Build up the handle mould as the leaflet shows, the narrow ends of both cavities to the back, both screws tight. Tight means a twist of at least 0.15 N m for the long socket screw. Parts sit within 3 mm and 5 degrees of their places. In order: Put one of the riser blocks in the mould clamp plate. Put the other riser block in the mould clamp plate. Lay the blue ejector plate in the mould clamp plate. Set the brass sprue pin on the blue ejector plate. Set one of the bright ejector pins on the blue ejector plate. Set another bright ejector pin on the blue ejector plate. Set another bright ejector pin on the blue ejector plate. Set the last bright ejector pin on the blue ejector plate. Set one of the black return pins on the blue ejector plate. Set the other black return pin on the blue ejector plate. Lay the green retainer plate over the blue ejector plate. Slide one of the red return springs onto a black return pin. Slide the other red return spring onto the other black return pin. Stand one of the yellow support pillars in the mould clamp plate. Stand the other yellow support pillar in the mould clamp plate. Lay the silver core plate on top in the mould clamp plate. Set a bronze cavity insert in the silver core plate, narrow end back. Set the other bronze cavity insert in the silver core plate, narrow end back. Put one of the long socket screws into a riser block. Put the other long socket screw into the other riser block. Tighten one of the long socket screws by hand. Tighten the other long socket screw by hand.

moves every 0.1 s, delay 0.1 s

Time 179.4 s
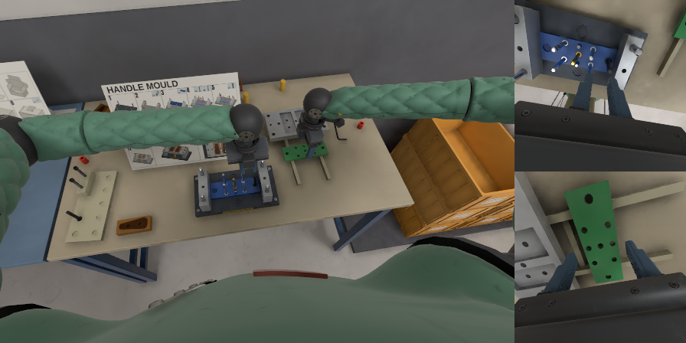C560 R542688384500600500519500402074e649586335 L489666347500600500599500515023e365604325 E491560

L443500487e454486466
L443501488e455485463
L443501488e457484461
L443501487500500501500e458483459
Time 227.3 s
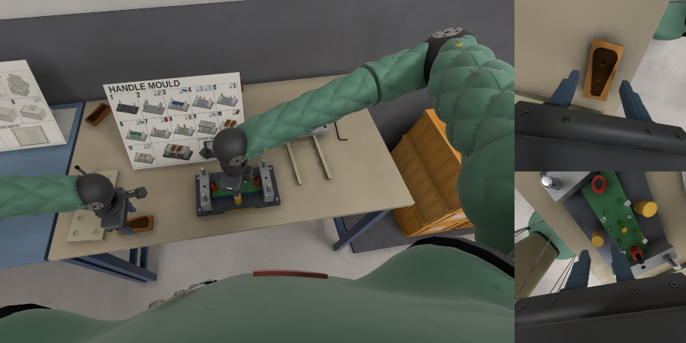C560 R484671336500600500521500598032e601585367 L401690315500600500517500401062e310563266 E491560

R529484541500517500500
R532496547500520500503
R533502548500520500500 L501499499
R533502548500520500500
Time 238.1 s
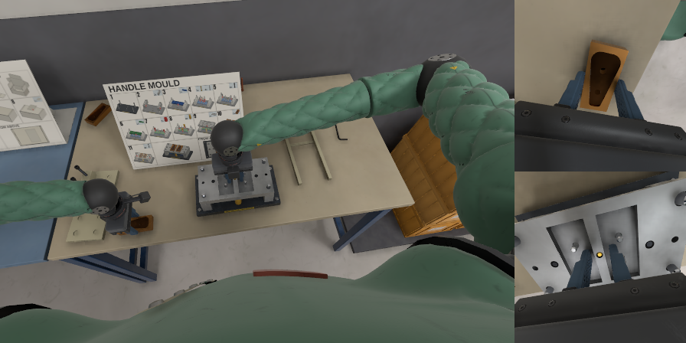C560 R481679346501600500599499514028e603597362 L401697315500600500517500401046e311568266 E491560

R512465500 L502458500
R525461500e524473500 L505444500500501500500
R541469502 L514440503500506500500
R553483504 L525447507500512500500
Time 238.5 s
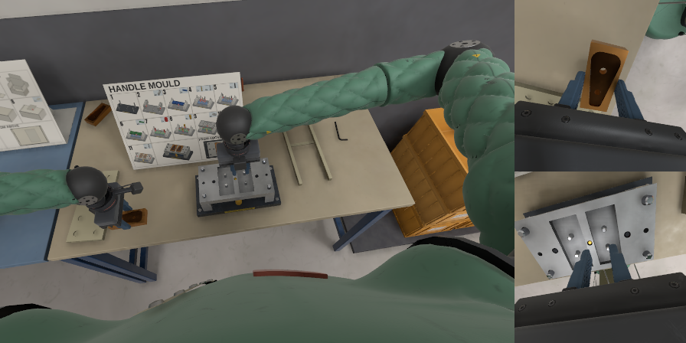C560 R488665346500600501599499514028e609589362 L402680315500600500515500401046e309563260 E491560

R559493505500500500500 L534462512500516500500e509490534
R559496506 L538477514500519500500e514494546
R558497505 L540488515500520500500e519498553
R556496505 L539494514500520500500e521500553
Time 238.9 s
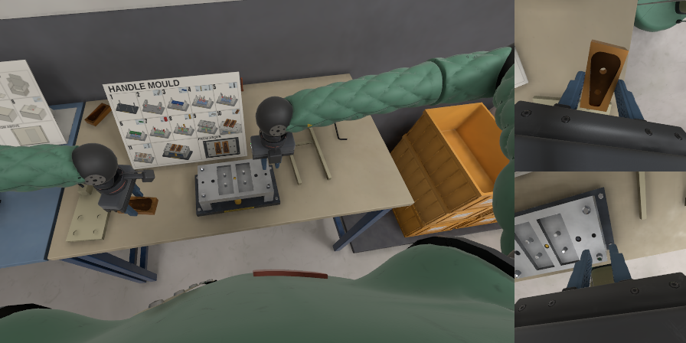C560 R511662349500600501599500514028e631581353 L415667320500600499491499400046e310558271 E491560

R557496504 L539497513501520500500e525502554
R558496503 L539497512501520500500
R558495503 L540496512500520500500
R557497503 L540496513500520500500
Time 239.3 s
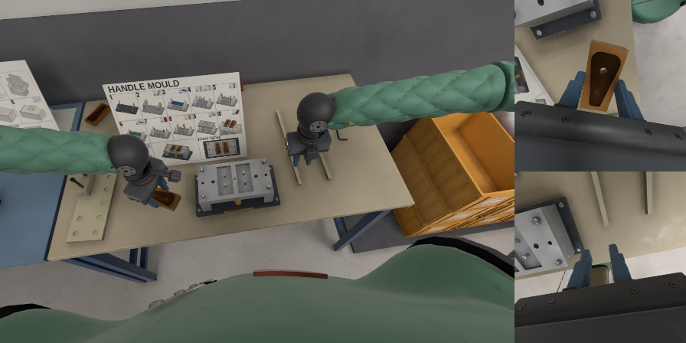C560 R535661350500600501599500515028e653574337 L431667326500600500463500407046e320559291 E491560

R550500503 L539496514500520500500
R540504503e522488473 L538497514500520500500e534498546
R524509502 L538497513500520500500e536495545
R510511500 L538497514501520500500
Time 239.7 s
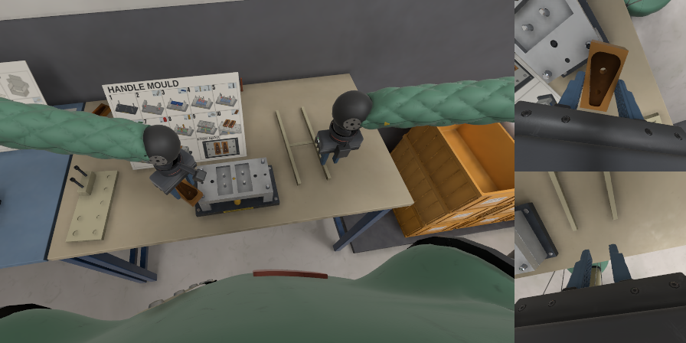C560 R554662352500600500599500514028e667567320 L447667332500600499437499422046e332560311 E491560

R501507499 L537497514501520499500
L537497513500520499500
L537496512500520500500
L539496512500520500500e542494535
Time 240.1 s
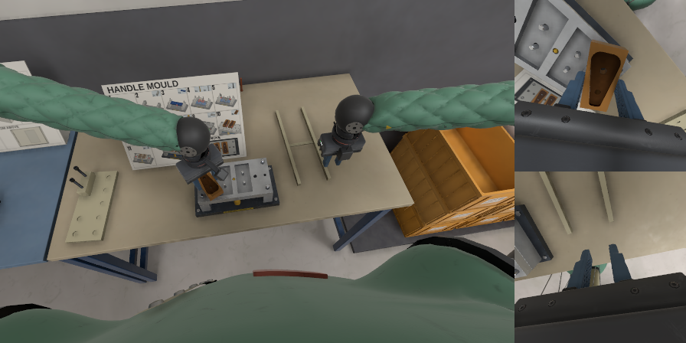C560 R555665352500600500599500514028e668567318 L461667337500600499419500441046e347559326 E491560

R500499498 L538496513501520500500
L537497513501520500500
L536498512500519500500
L533500511500517499500
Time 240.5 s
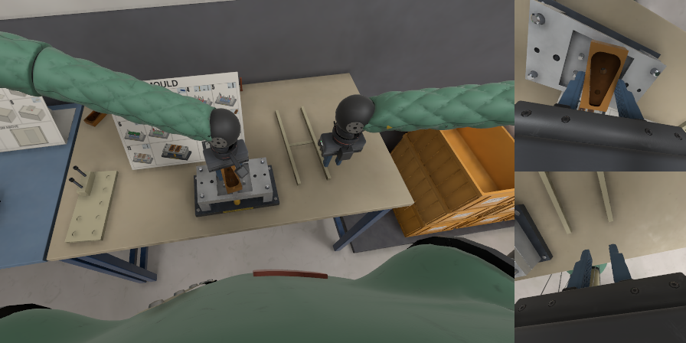C560 R555665352500600500599500514028e668567318 L479666343499600500404499471046e364557339 E491560

L522505508500512499500
L509508503500506500500
L501505499
hold
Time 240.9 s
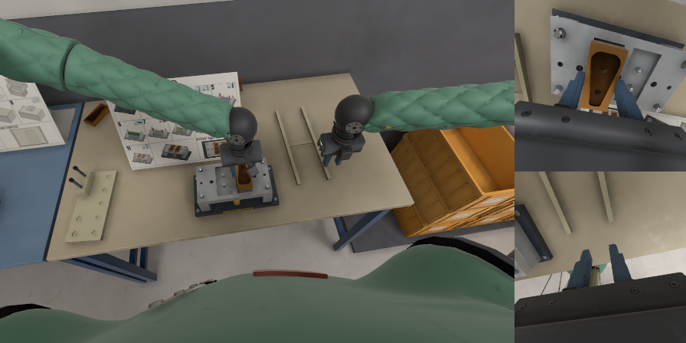C560 R554665352500600500599500514028e668567318 L487670346499600499401499485046e374558345 E491560

hold
hold
hold
hold
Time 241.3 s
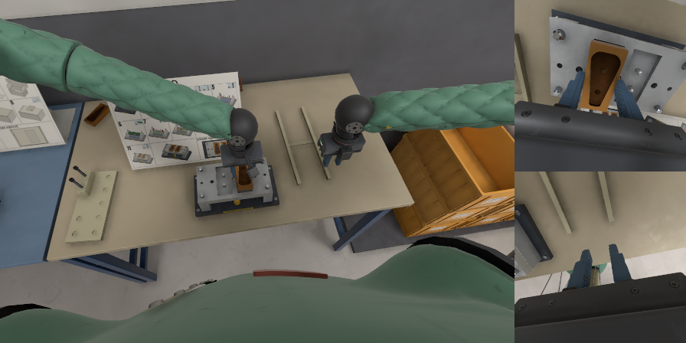C560 R555665352500600500599500514028e668567318 L487670346500600499401499485046e375559345 E491560

R498499499 L498497499
L497497499
hold
hold
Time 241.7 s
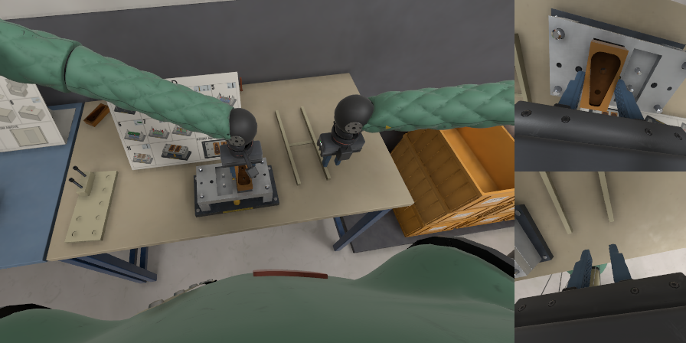C560 R554665352500600500599500514028e668567318 L487670346500600499401499485046e374559345 E491560

R499498499
hold
L499499499501500501500
L499502499502500502500
L500504499502500503500
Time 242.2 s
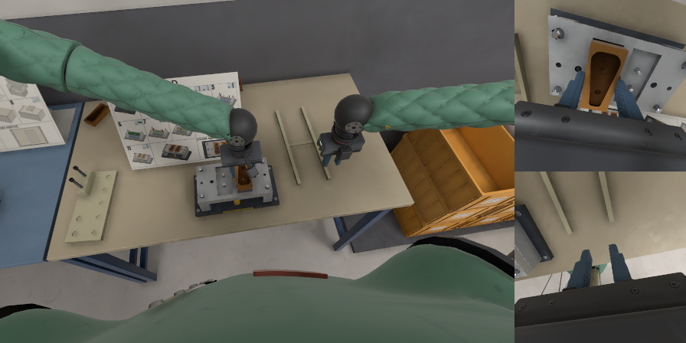C560 R554665352500600500599500514028e668567318 L487671346499600500401499485046e375559345 E491560

L500503498501500503500
L499501498
L499499499
L498498499
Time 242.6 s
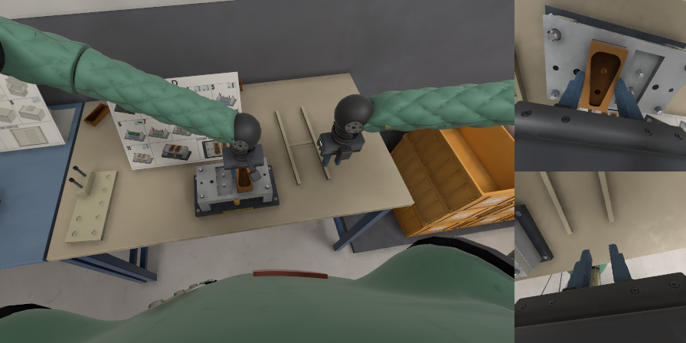C560 R554665352500600500599500514028e668567318 L487673346495600501401496485046e377560347 E491560

L497498500
L497499500
L498499500
L499498498
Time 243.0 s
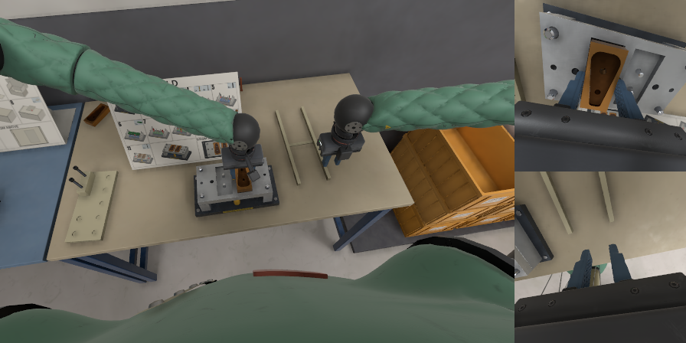C560 R554665352500600500599500514028e668567318 L486674347496600501401496485046e377560346 E491560

L500498496
L501498495
L502498497500500500500
L503498498499500499500
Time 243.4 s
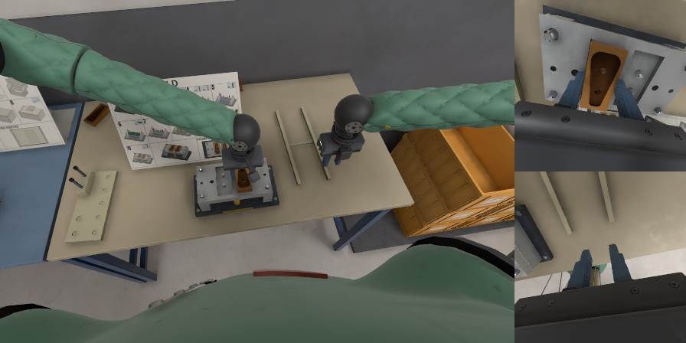C560 R554665352500600500599500514028e668567318 L487674346495600501401495485046e377560347 E491560

L503499499
L501499499500500498500
L500499499501500497500
L499501499501500496500e495502497
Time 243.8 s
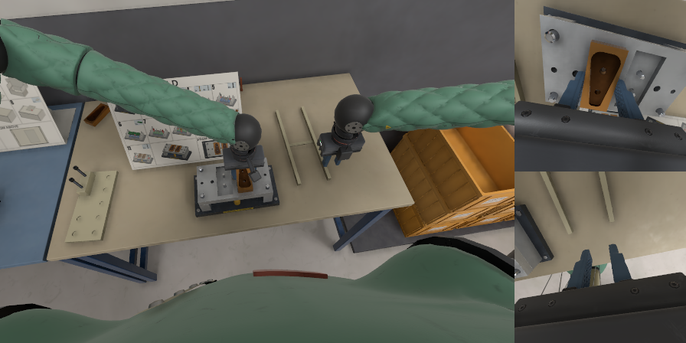C560 R554665352500600500599500514028e668567318 L487675346496600500401496486046e378561347 E491560

L498502499500500497500
L498501499
L499499499
hold
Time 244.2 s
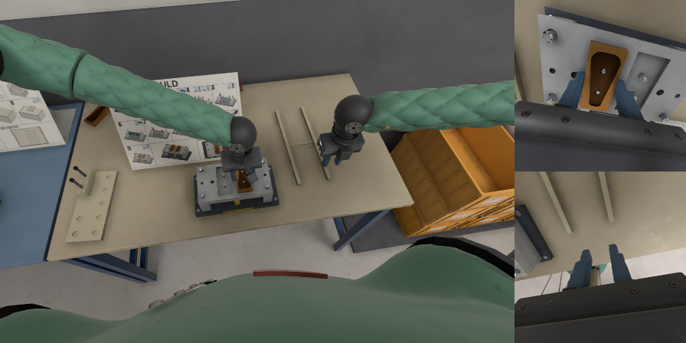C560 R554665352500600500599500514028e668567318 L487677346500600500401500486046e376562345 E491560

hold
L499500499500500500510
hold
hold
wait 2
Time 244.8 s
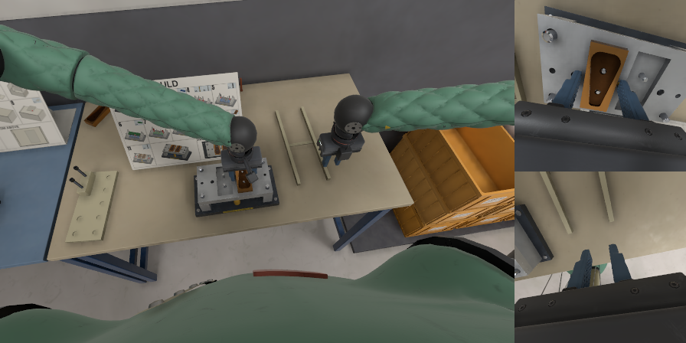C560 R554665352500600501599500514028e668568318 L487677347500600500401500486055e376563346 E491560

hold
L499498498
hold
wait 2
L498489499
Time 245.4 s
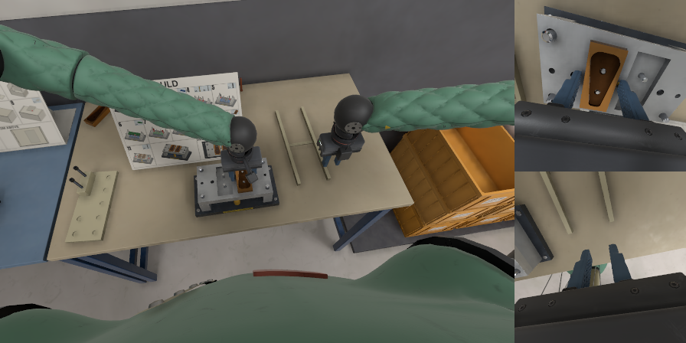C560 R554665352500600500599500514028e668567318 L487677347500600500401500486056e375563346 E491560

L495478499500498500500
L483469499501494500500
L468470499500489500500
L454480499500484499500
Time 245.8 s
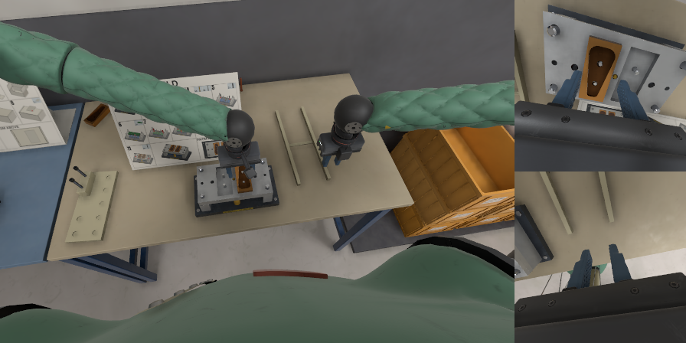C560 R554665352500600500599500514028e667567318 L484669347500600501402500482056e371558344 E491560

L446492500500482500506e453493469
L442500500500481500500e455497466
L441501501500480500500e454498462
L442502500500480500500e458499461
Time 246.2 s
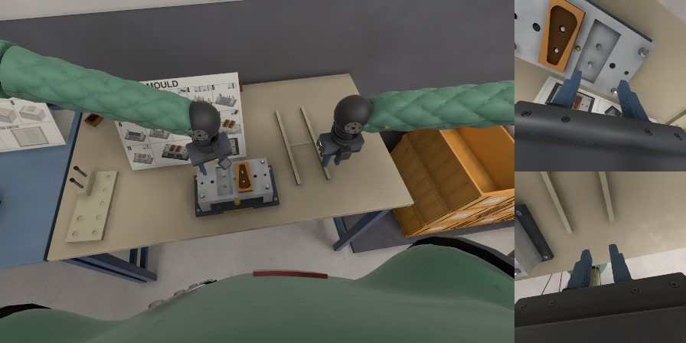C560 R554665352500600501599500514028e668568319 L463665347500600501409500458062e351554331 E491560

L444501500500480500500
L443502500500480500500
L442502500500480501500
L441502500500480501500e468499457
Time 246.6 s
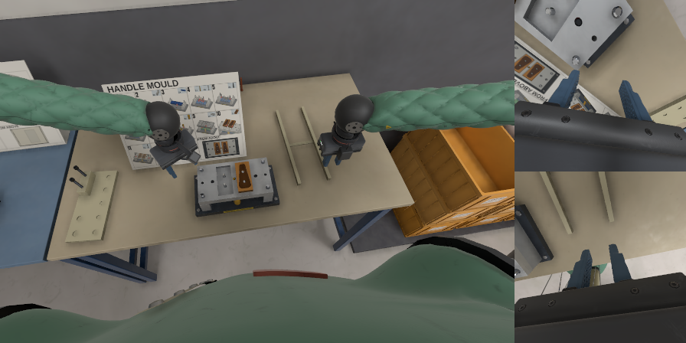C560 R555665352500600500599500514028e669567318 L443665348500600501423501436062e333553312 E491560

L442501501500480500500e472498458
L442501501500480500500e474497458
L441502500500480500500e477499458
L443501500500481500500e480499460
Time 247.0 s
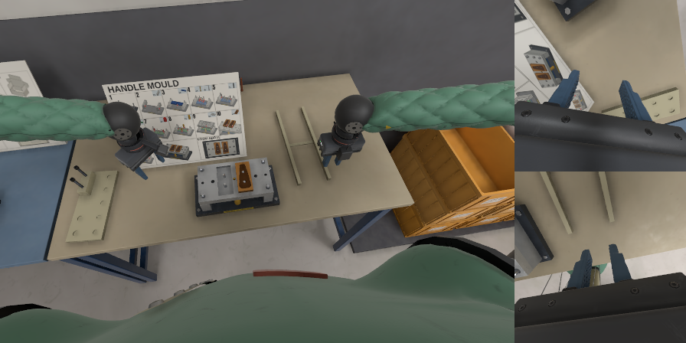C560 R555665352500600500599500514028e669567318 L415667349500600500448500415062e319552292 E491560

L442502500500480501500e483499463
L443502500500480501500e486500466
L443501502500480500500e487500466
R500499499 L446501504500480500500e490500472
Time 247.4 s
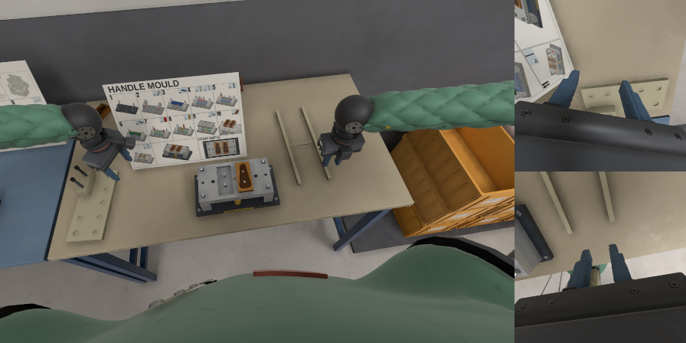C560 R555665353500600500599499514028e669568319 L395668350500600500471500404062e311551274 E491560

L448500508500480501500e494500481
L454500515500481501500e498501493
L458500521500480500500e501499503
L464501528500480500500e503501511
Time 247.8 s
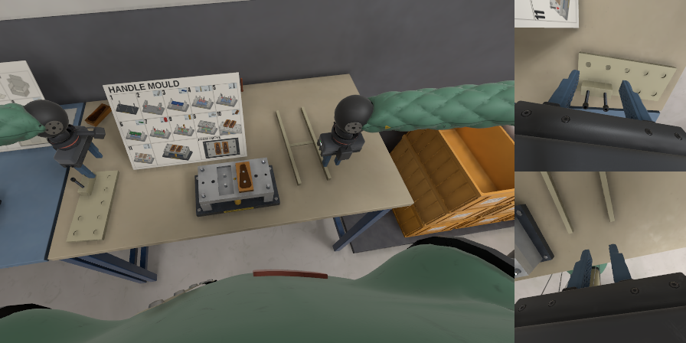C560 R555665353501600501599499514028e669568319 L370669354500600500503500400062e308551263 E491560

L468499535501480501500e506502520
L474499541500481501500e510503531
L477498546500480501500e513502538
L481498550500480500500e516503543
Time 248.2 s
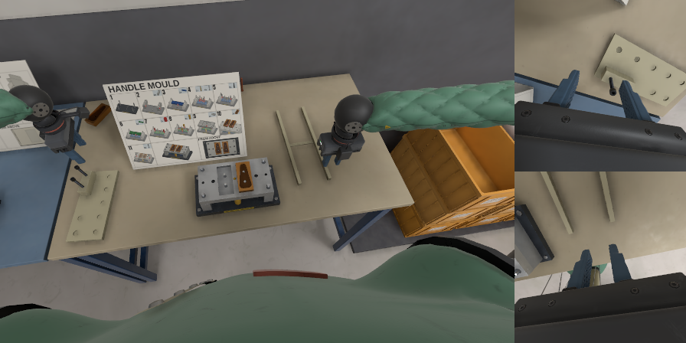C560 R555665353501600500599499514028e669568319 L356670368500600500532500405062e309551268 E491560

L482497552501480500500
L483497554501480501500
L483498553501481501500
L483498554501481501500e526509548
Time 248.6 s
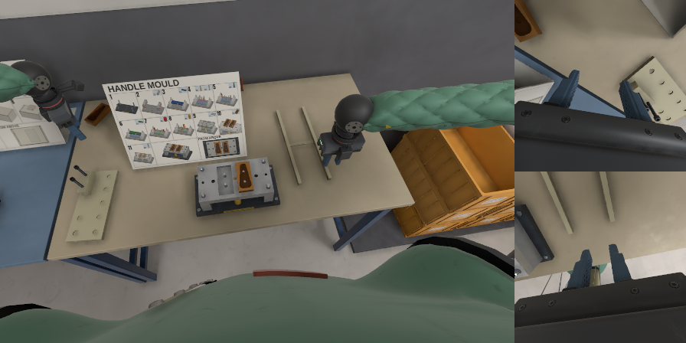C560 R555665352501600500599499514028e669567318 L347669390500600499558500419062e315552283 E491560

L483498553500481500500e529511549
L483498554500480500500e533514551
L483503552501481501500e536519550
L485513549501482501500e541526550
